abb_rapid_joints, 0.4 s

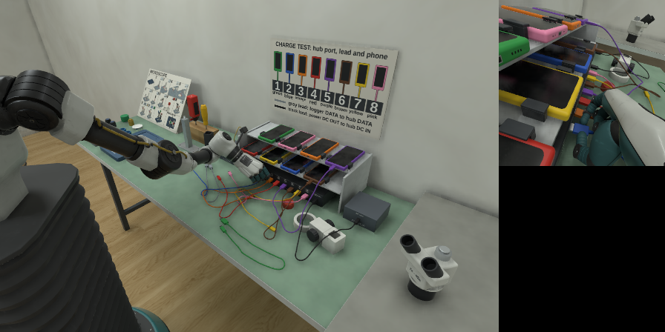R joints 26 33 39 -20 -77 140, 354 -699 772, 17 -41 -89, -80 -59 12, 4, tips 15 33 106, 19 59 109, 7 45 63, -10 43 56, -22 42 51. Torso joints 359. Base. Camera -624 -554 1442, 85 -8 -52, -12 -99 -4
MoveAbsJ [25.8,33.3,38.9,-19.7,-77.2,139.7], vmax, fine, tool0;
g_MoveTo 4.0;
Set_thumb [15.0,33.2,106.4];
Set_index [18.8,59.1,109.2];
Set_middle [6.6,45.4,63.0];
Set_ring [-10.4,43.1,55.5];
Set_little [-22.0,41.8,50.8];
Set_torso [358.8];
Set_base [0.0,0.0,0.0];

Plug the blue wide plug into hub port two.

MoveAbsJ [31.2,32.0,30.0,-25.0,-75.2,141.7], vmax, fine, tool0;
g_MoveTo 0.0;
Set_thumb [20.4,51.6,96.1];
Set_index [22.0,39.8,95.8];
Set_middle [6.6,45.4,63.1];
Set_ring [-10.7,43.5,55.2];
Set_little [-21.6,41.7,50.9];
Set_base [0.0,-0.2,0.0];
